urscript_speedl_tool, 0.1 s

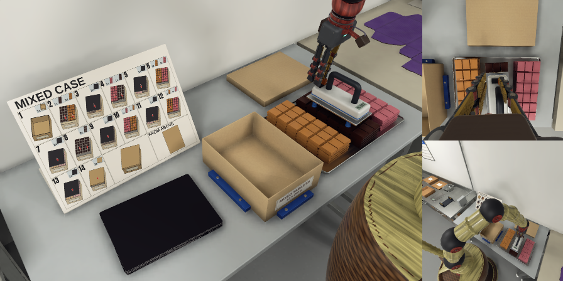R 318 629 942, -9 99 10, 77 0 64, 32. Base. Camera 778, -1 69 72, 100 1 0

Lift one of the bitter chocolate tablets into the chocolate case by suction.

speedl(in_tool([0.002, -0.028, 0.001, 0.00, 0.00, 0.00]), a=5)
rq_move(193)
set_base([0.000, 0.000, 0.00])
